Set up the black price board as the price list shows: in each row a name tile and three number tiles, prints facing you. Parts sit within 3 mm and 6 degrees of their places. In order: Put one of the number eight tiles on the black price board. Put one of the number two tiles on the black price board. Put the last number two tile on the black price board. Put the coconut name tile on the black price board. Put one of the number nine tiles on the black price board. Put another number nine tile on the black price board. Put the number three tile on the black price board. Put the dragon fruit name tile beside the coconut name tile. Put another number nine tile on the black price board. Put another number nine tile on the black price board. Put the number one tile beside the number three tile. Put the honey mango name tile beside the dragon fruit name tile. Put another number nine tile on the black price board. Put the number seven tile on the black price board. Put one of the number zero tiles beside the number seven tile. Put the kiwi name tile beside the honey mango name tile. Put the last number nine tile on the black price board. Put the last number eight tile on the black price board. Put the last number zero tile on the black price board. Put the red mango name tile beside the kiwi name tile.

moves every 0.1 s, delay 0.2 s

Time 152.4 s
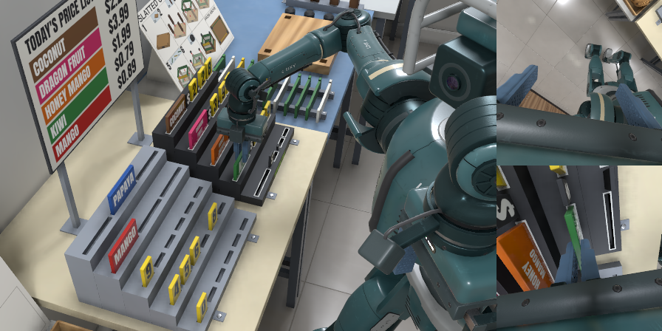C542 R505732518500600500595500467007e570663554 L551621331500600501479499598110e619596322

R500496500
R500489499
R498481497
R493474487
R487472475
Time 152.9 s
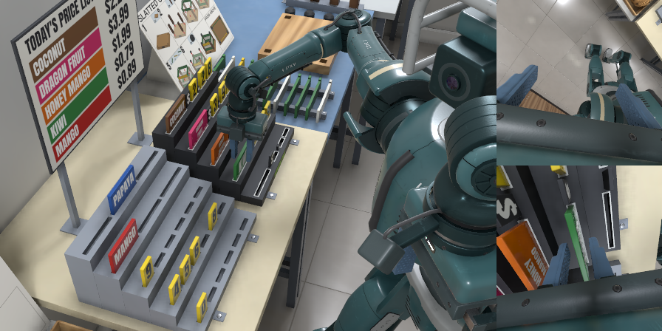C542 R505729518500600500595500468028e570664554 L551621331500600501479499598110e619596322

R482478464
R479486458
R477492454
R477495453e450482480
R477497454
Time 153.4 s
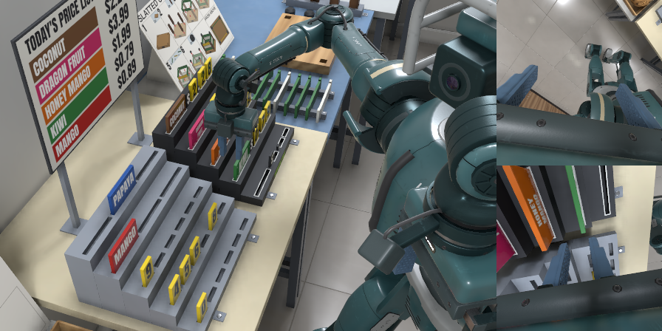C542 R498717503500600501595500468028e555659551 L551621331500600501479499598110e619596322

R476496454
R477497454
R477497453499500500500
R477496453
R477496454e466489461
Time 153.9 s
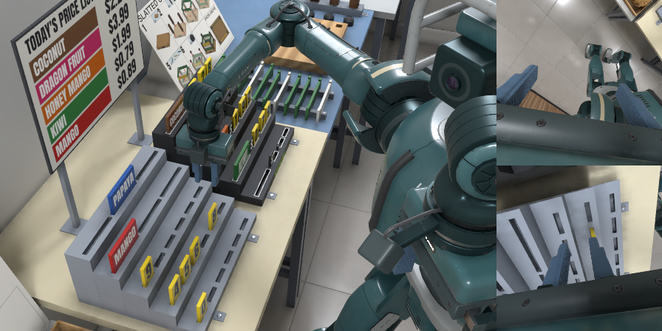C542 R485715478500600501595500467028e529650537 L551621331500600501479499598110e619596322

R476496454
R476496455
R477497454
R477498454
R477500454
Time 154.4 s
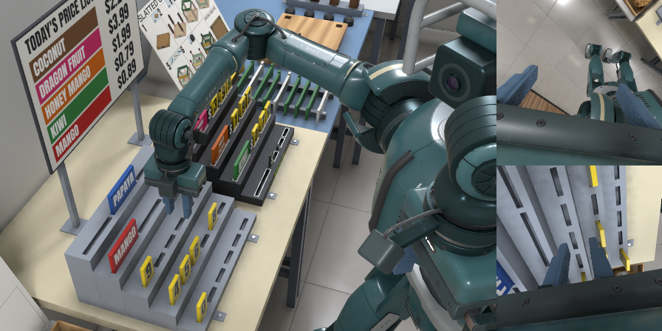C542 R472713452501600500595499467028e510646515 L551621331500600501479499598110e619596322

R478505457
R482513466
R489521478
R494523490
R498521497
